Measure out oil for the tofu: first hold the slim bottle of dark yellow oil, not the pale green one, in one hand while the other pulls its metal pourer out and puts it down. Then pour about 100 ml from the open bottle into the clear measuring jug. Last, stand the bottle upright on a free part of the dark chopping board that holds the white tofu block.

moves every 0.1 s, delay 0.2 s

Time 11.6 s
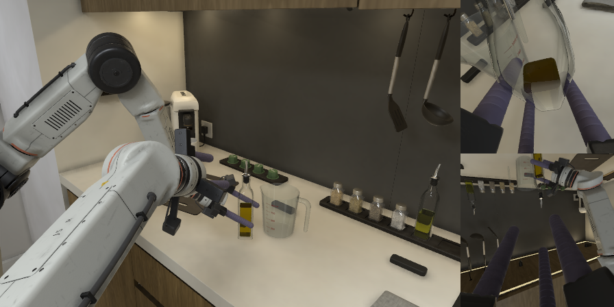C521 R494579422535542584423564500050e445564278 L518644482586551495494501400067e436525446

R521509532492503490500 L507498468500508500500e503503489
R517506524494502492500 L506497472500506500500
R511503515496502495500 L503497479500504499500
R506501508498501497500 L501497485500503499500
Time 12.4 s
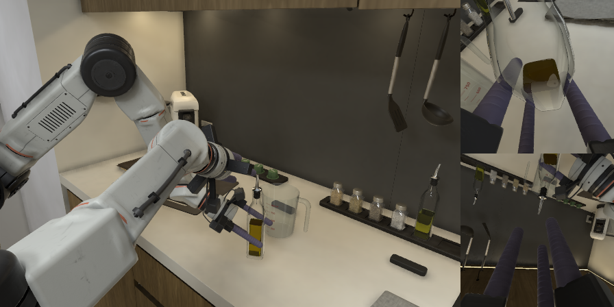C521 R507585443547547574437577491042e451557300 L524644462584551482479500402067e436525440

R498499498
hold
hold
hold
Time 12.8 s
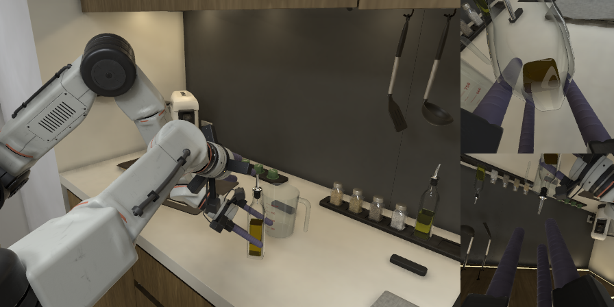C521 R507586442547547574437577491039e451557300 L524644462584551482479500402067e436525440

hold
hold
R497498498
L498497498
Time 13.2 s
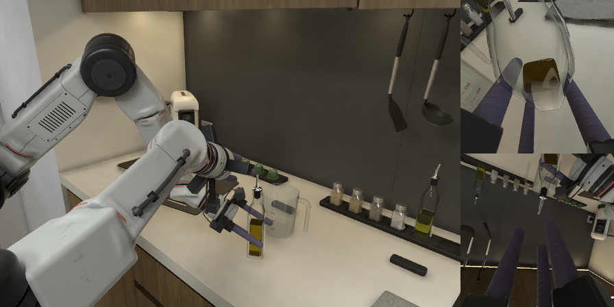C521 R507586442547547574437577491039e451557300 L524644462584551482479500402067e436525440

hold
R498498498
hold
R499499499
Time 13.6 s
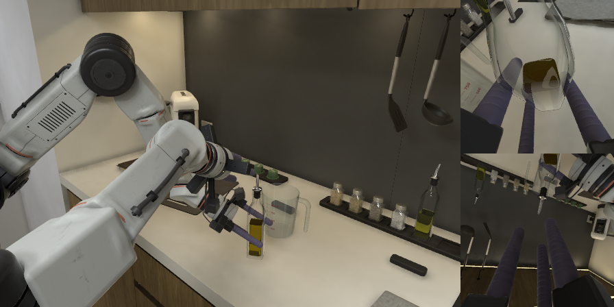C521 R507585442547547574437577491039e451557300 L524644462584551482479500402067e436525440

R502503504
R505508510500500500494
R510513518
R515518524500500500489
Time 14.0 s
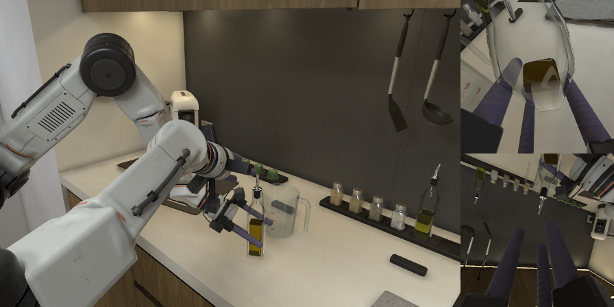C521 R508587444547547574437577491039e451558302 L524644462584551482479500402067e436525440

R517521527
R516520526501500500497
R513515521e505518525
R509511515501500499497e504516521
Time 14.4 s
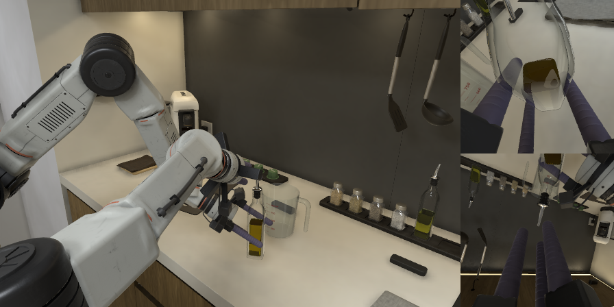C521 R515595455547548574436577491025e455564315 L524644462584551482479500402067e436525440

R506507511e502511516
R505506509500501500496e501510514
R502505505500501500500e501507510
R499503501
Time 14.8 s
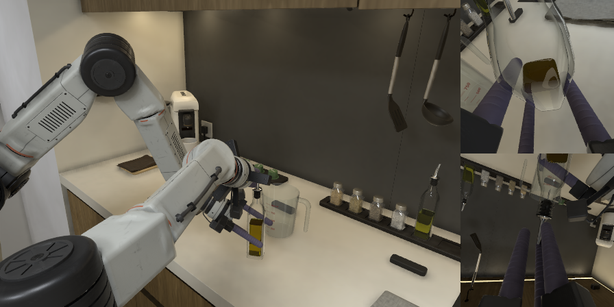C521 R520600462547547575437577491019e456569323 L524644462584551482479500402067e436525440

hold
hold
R498500499
R498500499500500500482
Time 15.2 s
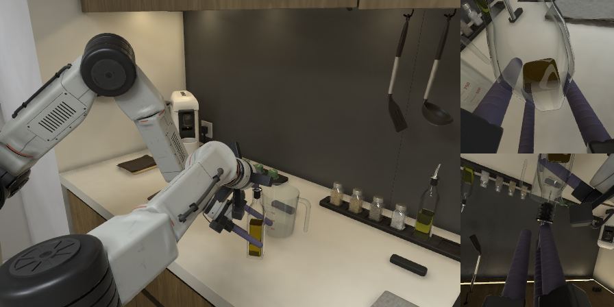C521 R520602463547547575437577492018e456569323 L524644462584551482479500402067e436525440

hold
hold
hold
hold
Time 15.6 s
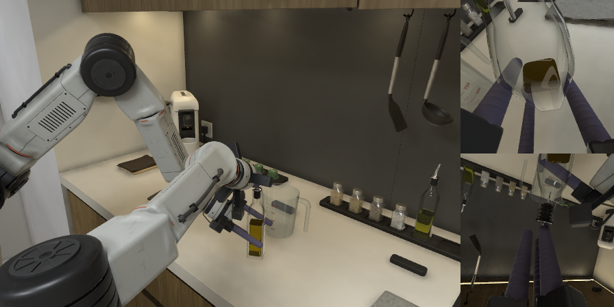C521 R520602463547547575436577491012e456569323 L524644462584551482479500402067e436525440

hold
R499498499 L498499499
R499496499 L498500499
R499493499 L498501499
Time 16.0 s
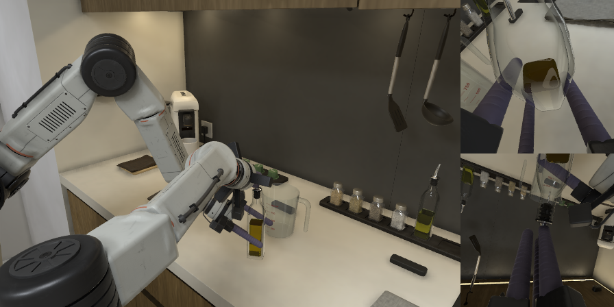C521 R520602463547547575436577491012e456569323 L524644462584551482479500402067e436525440

R498488499
R498482499
R498480498
R498482498 L499496499
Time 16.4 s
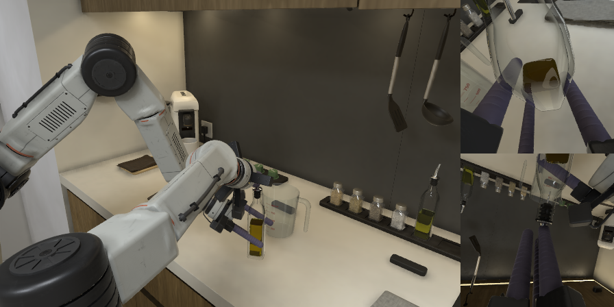C521 R520599464547547575437577492012e455567324 L524645462584551482479500402067e436526440

R498480498 L499495499
R498482499 L498495499
R498486499
R498491499
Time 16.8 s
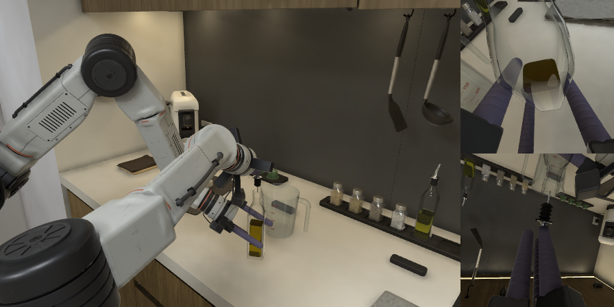C521 R520591463547547575437577491012e454563324 L524645462584551482479500402067e436525440

hold
hold
hold
R498490498
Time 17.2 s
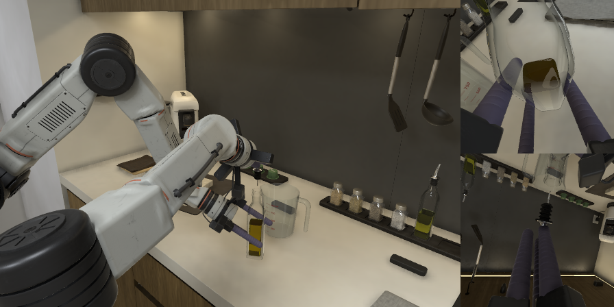C521 R520588463547547575437577491012e454562324 L524644462584551482479500402067e436525440

R499482497499499499500
R502484494495497497500
R505492490491495494500
R507507487488494492500
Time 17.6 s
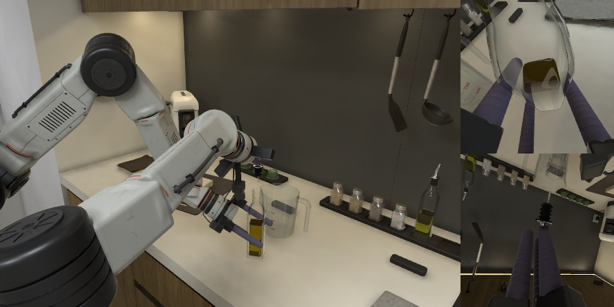C521 R521584463547548574438577489012e453559324 L524644462584551482479500402067e436525440

R509521486487494491500
R509528486487493491500
R509530485487493491500
R509530485487494491500
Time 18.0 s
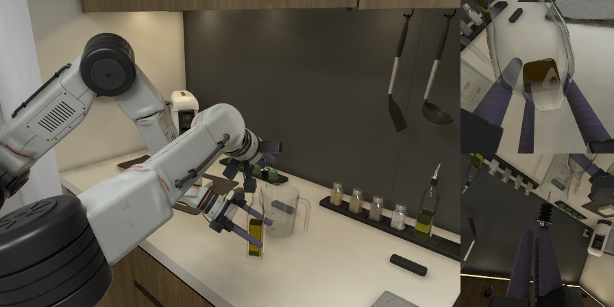C521 R525590458546555569449581469012e453559324 L524644462584551482479500402067e436525440

R508529486486494491500
R508529486486493491500
R509529486486493491500
R509530485487493491500
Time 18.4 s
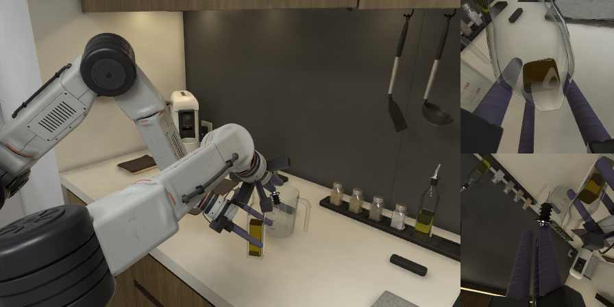C521 R529604452548563562465578448012e454561325 L524644462584551482479500402067e436525440

R509529485487493491500
R509528485487494491500
R509529485486494491500
R509529486486493491500
